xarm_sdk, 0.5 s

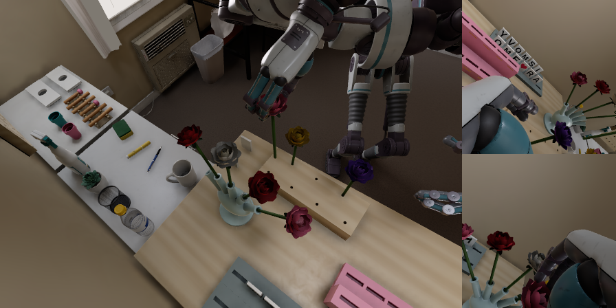R 583 -541 397, 4 -25 -97, 78 -60 18, 55, tips 21 18 153, 30 96 154, 5 92 154. L 641 -157 248, -49 -86 -15, -84 43 34, 119, tips 21 14 152, 30 -130 154, 6 -130 154. Base. Camera 966 -538 807, -51 -16 -84, -12 99 -11
right.set_servo_cartesian([583.0, -541.2, 397.5, 169.3, 9.9, 50.7])
right.set_gripper_position(396)
right.move_thumb(21.2, 18.0, 153.0)
right.move_index(30.4, 95.7, 154.3)
right.move_middle(5.3, 91.9, 154.2)
left.set_servo_cartesian([640.7, -157.2, 248.3, 113.8, -68.3, -52.3])
left.set_gripper_position(850)
left.move_thumb(21.4, 13.6, 151.9)
left.move_index(29.9, -129.7, 153.6)
left.move_middle(5.8, -130.2, 154.5)
base.move(0.0, 0.0, 0.0)

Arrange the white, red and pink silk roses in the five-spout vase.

right.set_servo_cartesian([551.5, -681.5, 389.0, 171.0, -0.6, 49.6])
right.set_gripper_position(289)
right.move_thumb(21.4, 27.4, 152.2)
right.move_index(30.2, 88.8, 153.5)
right.move_middle(5.5, 88.2, 153.4)
left.set_servo_cartesian([640.9, -157.8, 248.1, 113.8, -68.2, -52.3])
left.move_thumb(21.3, 13.5, 151.9)
left.move_index(29.9, -129.5, 153.6)
left.move_middle(5.8, -130.0, 154.5)
